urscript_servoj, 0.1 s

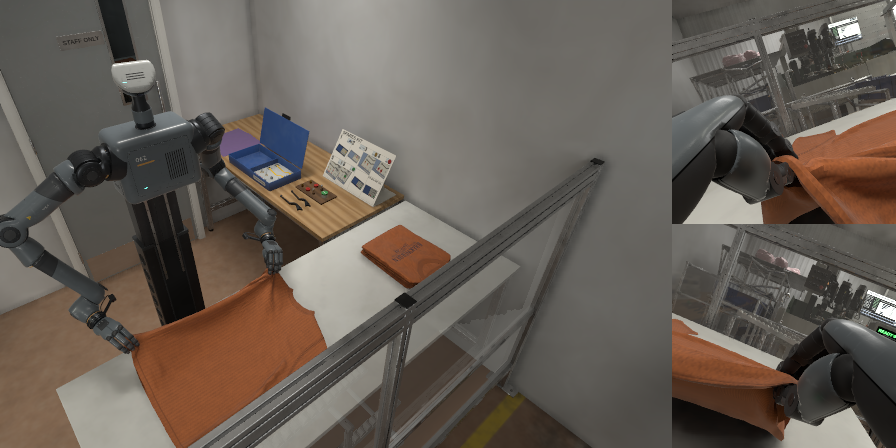R joints -3 70 -71 100 83 54 -11, 361 -323 921, 56 34 -75, 80 -1 60, 0, tips 18 47 120, 24 58 125, 6 55 124, -13 51 121. L joints -36 14 5 99 121 -35 -93, 368 250 923, 54 -43 -72, -80 0 -60, 0, tips 16 -44 121, 24 -56 126, 6 -53 125, -13 -48 121. Torso joints 909. Base. Camera 1533 -473 2195, -58 54 -60, 67 74 2
servoj([-0.0595, 1.2237, -1.2381, 1.7456, 1.4449, 0.9367, -0.1982]) # right
rq_move(255) # right
set_thumb([0.018, 0.047, 0.120]) # right
set_index([0.024, 0.058, 0.125]) # right
set_middle([0.006, 0.055, 0.124]) # right
set_ring([-0.013, 0.051, 0.121]) # right
servoj([-0.6223, 0.2419, 0.0922, 1.7337, 2.1163, -0.6105, -1.6205]) # left
rq_move(255) # left
set_thumb([0.016, -0.044, 0.121]) # left
set_index([0.024, -0.056, 0.126]) # left
set_middle([0.006, -0.053, 0.125]) # left
set_ring([-0.013, -0.048, 0.121]) # left
set_torso([0.909])
set_base([0.000, 0.000, 0.0000])

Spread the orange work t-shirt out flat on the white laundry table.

servoj([-0.0240, 1.2567, -1.2537, 1.7838, 1.5382, 0.8389, -0.2132]) # right
set_thumb([0.021, 0.069, 0.108]) # right
set_index([0.022, 0.036, 0.115]) # right
set_middle([0.006, 0.046, 0.119]) # right
servoj([-0.6219, 0.3525, 0.0000, 1.7742, 2.0455, -0.4677, -1.4517]) # left
set_thumb([0.021, -0.069, 0.108]) # left
set_index([0.022, -0.033, 0.115]) # left
set_middle([0.006, -0.043, 0.120]) # left
set_ring([-0.013, -0.047, 0.121]) # left
set_base([0.000, 0.000, -0.0001])
